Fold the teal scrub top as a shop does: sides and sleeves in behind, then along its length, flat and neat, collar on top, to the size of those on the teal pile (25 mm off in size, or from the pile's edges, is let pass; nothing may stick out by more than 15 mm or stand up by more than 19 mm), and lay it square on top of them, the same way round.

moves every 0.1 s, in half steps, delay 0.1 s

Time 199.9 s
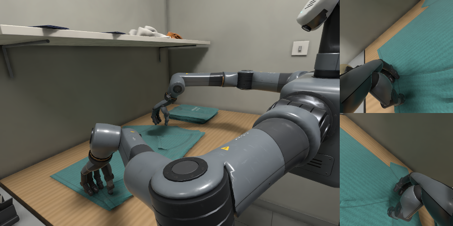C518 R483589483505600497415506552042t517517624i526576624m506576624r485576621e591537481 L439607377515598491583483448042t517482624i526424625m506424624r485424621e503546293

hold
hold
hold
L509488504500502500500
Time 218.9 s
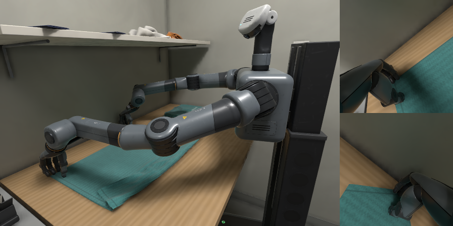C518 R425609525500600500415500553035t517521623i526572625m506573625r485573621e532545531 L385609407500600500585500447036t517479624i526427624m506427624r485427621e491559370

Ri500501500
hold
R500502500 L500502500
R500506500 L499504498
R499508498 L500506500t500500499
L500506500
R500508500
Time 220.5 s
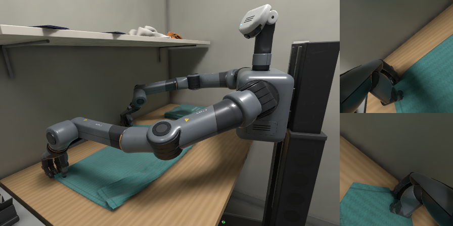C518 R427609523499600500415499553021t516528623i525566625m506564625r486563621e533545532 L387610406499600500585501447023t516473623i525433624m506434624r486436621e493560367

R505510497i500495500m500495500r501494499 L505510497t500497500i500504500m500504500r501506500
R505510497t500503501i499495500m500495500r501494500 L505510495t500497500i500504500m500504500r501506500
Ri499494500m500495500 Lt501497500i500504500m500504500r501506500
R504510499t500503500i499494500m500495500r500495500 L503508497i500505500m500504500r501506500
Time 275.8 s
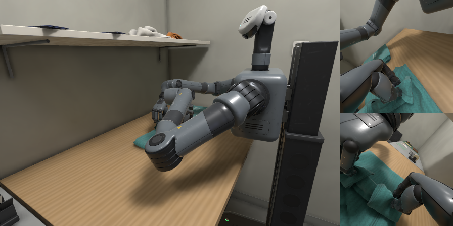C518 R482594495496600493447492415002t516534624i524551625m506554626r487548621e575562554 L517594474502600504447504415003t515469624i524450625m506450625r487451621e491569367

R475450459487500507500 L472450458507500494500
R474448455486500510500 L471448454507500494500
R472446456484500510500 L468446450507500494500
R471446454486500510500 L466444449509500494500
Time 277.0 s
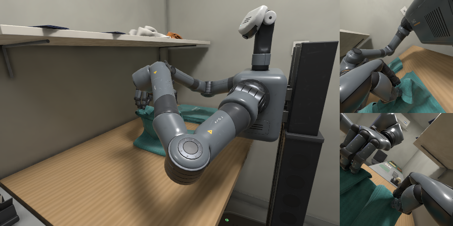C518 R463562465478591465452458423002t516534624i524552625m506554626r487548621e557560543 L499562445514596524449528418003t515468623i524450625m506449625r487451621e505559340

hold
L500500500500502500500t507458479
hold
R499500498 L500500500500500500500
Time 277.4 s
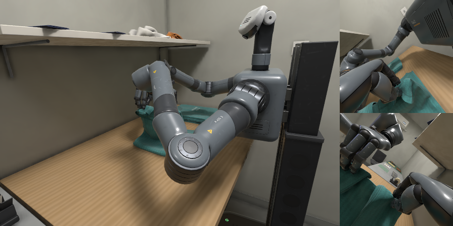C518 R464562466477591464452458423002t516534624i524552625m506554626r487548621e557560543 L499562445515596523449527419003t515468623i524450625m506449626r487451621e505559340

R499498498 L500500500
R492486486495498503500 L490486486503500497500
R481468468489498507500 L478468464507500494500
R474458457487500507500 L471458454511500493500
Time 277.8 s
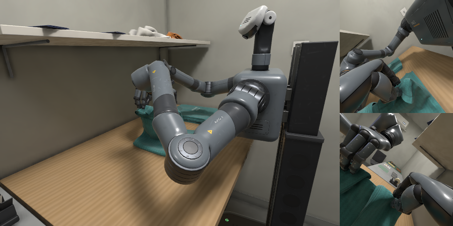C518 R463561465477590463452456424002t516534624i524552625m506554626r487548621e556560543 L498561444515596524449528419002t515468623i524449625m506449626r487451621e505560340

R474458457487502507500 L471458454511500493500
R478462462488500509500 L475462459509500494500
R479466468490500509500 L478466464509500496500e509500494
R482470472491500506500 L482472470507500496500
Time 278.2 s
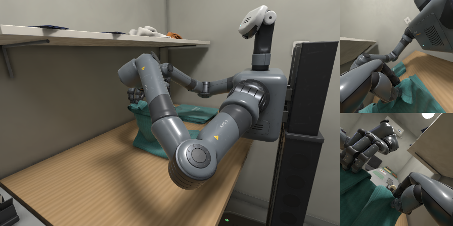C518 R457552455472585455455447428002t515535624i524552625m506554626r487548621e550559537 L492552434520593532451537421002t515468623i524449625m506449626r487451621e508562338

R485478475493500504500 L483478475505500495500
R492486484495500503500 L490486484
R497494495 L497494495502500499500
R501498502 L500498500
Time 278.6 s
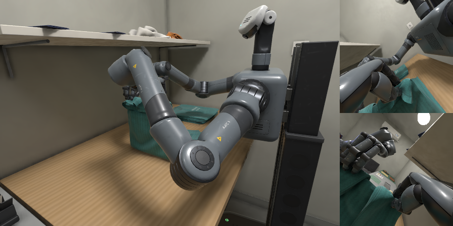C518 R454547450469581451457442431002t515535624i524552625m506554626r487548621e547558534 L489547429522591536452542423002t515468623i524449625m506449626r487451621e509562337

hold
hold
hold
hold
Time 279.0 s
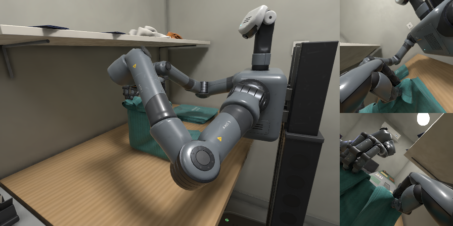C518 R454547450469581450457442431002t515535624i524552625m506554626r487548621e547558534 L488547429522591536452542423002t515468623i524449625m506449626r487451621e509562337

R500500500
hold
hold
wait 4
R505506505502500499500 L506506507498500501500
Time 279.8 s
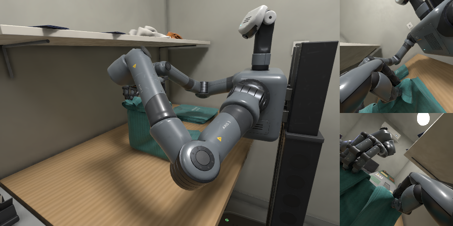C518 R454547450469581450457442431002t515535624i524552625m506554626r487548621e547558534 L488547429522591536452542423002t515468623i524449625m506449626r487451621e509562337

R509512512503500497500 L510512514496500501500
R511518520505500497500 L513516519495500503500
R514520521505500497500 L514520521495500503500
R516524523507500496500 L515524525495500503500
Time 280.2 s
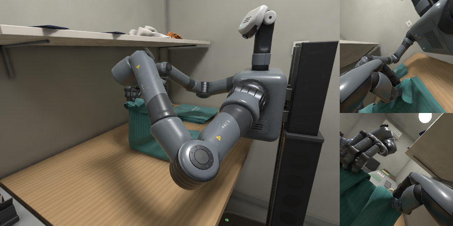C518 R456550453471583453456445429002t515535624i524552625m506554626r487548621e548559535 L491550432521592533451539422002t515468623i524449625m506449626r487451621e509562338

R515526525507500496500 L517526527495500503500
R517528527509500494500 L520528528493500506500
R518530528509500494500 L521530532493500506500
R520532530509500494500 L521532534493500504500
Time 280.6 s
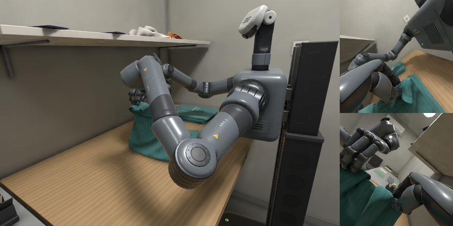C518 R459556459474587458454451426002t515535624i524552625m506554626r487548621e552560539 L494556438518594528450533420002t515468623i524449625m506449626r487451621e508561338

R521534532511500493500 L521534534491500504500e489488505
R519534534511498493500 L524536535491500506500e487486507
R522536536511498493500 L524536537493500506500
R524538535511500493500 L525538539493500506500
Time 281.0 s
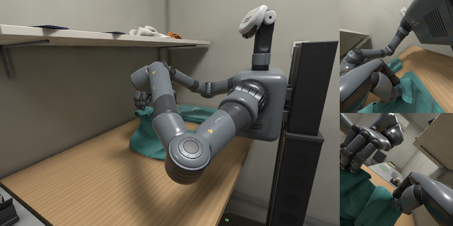C518 R464564466478591464452458423002t515535624i524552625m506554626r487548621e557561542 L499564445514596522449526418002t515468623i524449625m506449626r487451621e506559340

R522540536513500493500e524496521 L525538539493500506500
R522540538513500493500e524494521 L525540541493500506500
R524540537513500493500 L525540541493500506500
R524540537513500493500 L525540539493500506500
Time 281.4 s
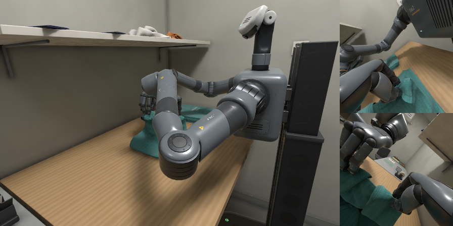C518 R469573474483595473450468420002t515534624i524551625m506554626r487548621e562561547 L504573454511598517448520417002t515468623i524449625m506449626r487451621e501559344

R524540537511500493500 L527540539493498504500
R522540536511500493500 L527540539493498504500
R522540536513498493500 L525540539493500506500
R522540536513498493500 L525540539493500506500
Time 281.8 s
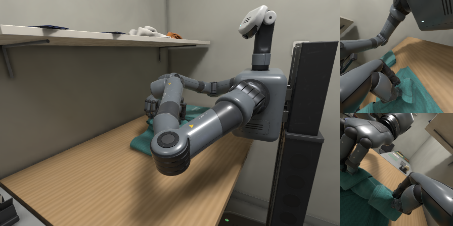C518 R474581482488597481448477418002t515534624i524551625m506554626r487548621e568562550 L509581462507599511447513416002t515468623i524449625m506449626r487451621e496561351

R521538534511500493500 L524538537495500505500
R521536532511500493500 L524536535495500505500
R521536532511500493500 L523536533495500503500
R520534530509500494500 L521534532495500503500
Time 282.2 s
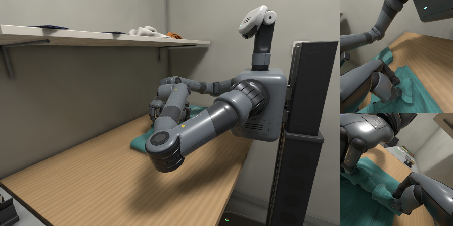C518 R479590490493599489448487416002t515534624i524551625m506554626r487548621e572562552 L514590470504600506447507415002t515468624i524450625m506449626r487451621e493565360

R518532528509500494500 L520534530495500503500
R517530527509500496500 L520532528497500503500
R517528525509500496500 L517528527497500503500
R514526523507500496500 L516524523497500503500
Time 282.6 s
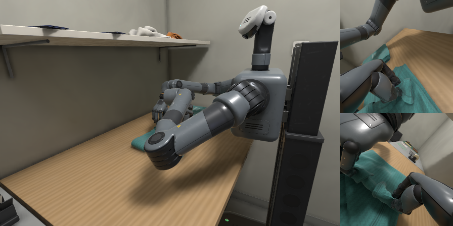C518 R483597496497600495447494415002t515534624i524551625m506554626r487548621e576562554 L518597476502600502447503415002t515468624i524450625m506449626r487451621e491569369

R511524520507500496500 L514522521
R511520518505500497500 L513520517499500502500
R510516514503500497500 L510516514
R506508509 L506510509
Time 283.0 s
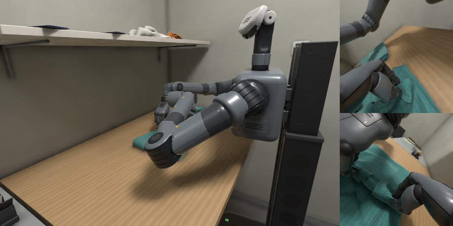C518 R485602501499600499447499415002t515534624i524551625m506554626r487548621e579562555 L521602480500600500447500415002t515468624i524450625m506449626r487451621e490572374

R502502501502500499500
R500500500 L500500500
hold
hold
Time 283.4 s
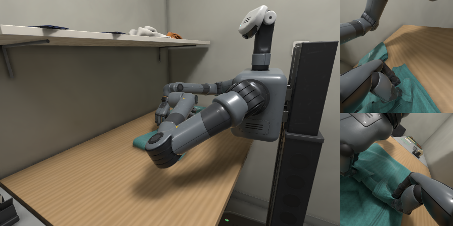C518 R486603501500600500447500415002t515534624i524551625m506554626r487548621e579562555 L522603481500600501447501415002t515468624i524450625m506449626r487451621e490573376

hold
R501500502
L500500500498500501500
hold
R500498500
hold
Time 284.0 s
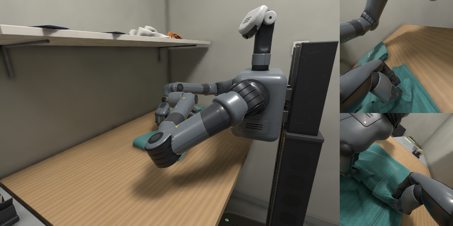C518 R486603502500600500447500415002t515534624i524551625m506554626r487548621e579562555 L522603481500600500447500415002t515468624i524450625m506449626r487451621e490572376

hold
hold
R499500498t506538481i498478489m500488493r500502500 L499500498502500499500t506462482i498522489m500512493r500499500
R499500498501500498500t504519493i500497498m500501498r499509500 L499500496t504481493i500504497m500497498r499488501
R497500497503500497500t502493499i502517500m500512498r498526502 L497500495502500499500t502505499i502483500m500485499r498479500
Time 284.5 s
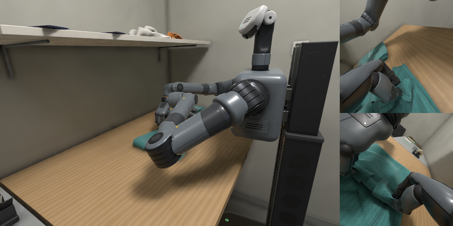C518 R486602501500600500447500415002t515534624i524551625m506554625r487549621e579562555 L521603481500600501447501415003t515468624i524449625m506449626r487450622e490573376

R497500495t501483500i502523500m500517500r497528501 L497498495501500498500t502514500i502476500m500474501r498478500
R497498495504500499500t501479500i502522499m500517499r498518499 L497498495501500498500t501519501i502477499m500478499r499485499
R497498495504500499500t500485500m500513500 L496498493502500499500t500514501m500487499r499491499
R496498493503500497500t500495500i500504500m500506500r500501499 L496498493502500499500t500505500i500496499m500498498
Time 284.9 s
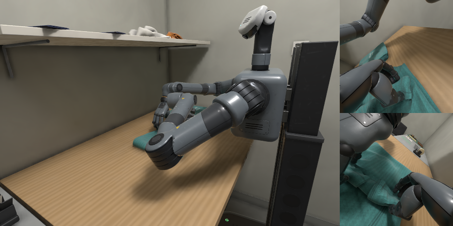C518 R485602501502600503447503415038t517519623i526574625m506572624r485576621e577562555 L521602480501600502447502415040t517481623i526425625m506424625r485427621e491572374

R496498491505500497500t500500501 L496498493t500499500m500501500r500498500
R496498491505500497500t500502500i500499500 L496498493t500499500i500502500
R496498491505500497500 L496498493t500499500
R493496489505500497500t500501500 L496498493
